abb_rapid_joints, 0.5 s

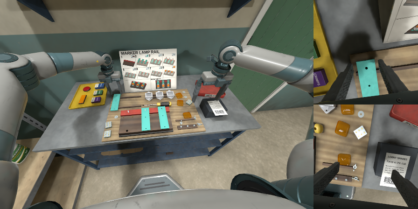R joints 89 61 -82 119 93 -96 59, 515 -331 150, 0 0 -100, 0 -100 0, 128. L joints 96 27 -112 70 -79 74 -140, 739 226 49, 0 1 -100, -1 -100 -1, 62. Torso joints 637. Base. Camera 134 -10 579, 65 -7 -76, -11 -99 0
T_ROB_R: MoveAbsJ [88.9,61.0,-82.0,119.3,92.7,-96.1,58.5], vmax, fine, tool0;
T_ROB_R: g_MoveTo 128.0;
T_ROB_L: MoveAbsJ [95.6,27.3,-111.9,69.8,-78.9,73.7,-140.4], vmax, fine, tool0;
T_ROB_L: g_MoveTo 61.8;
Set_torso [636.7];
Set_base [0.0,0.0,0.0];

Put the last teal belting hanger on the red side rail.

T_ROB_L: MoveAbsJ [94.7,28.4,-112.2,72.3,-79.8,72.1,-138.4], vmax, fine, tool0;
Set_base [0.0,0.2,0.0];
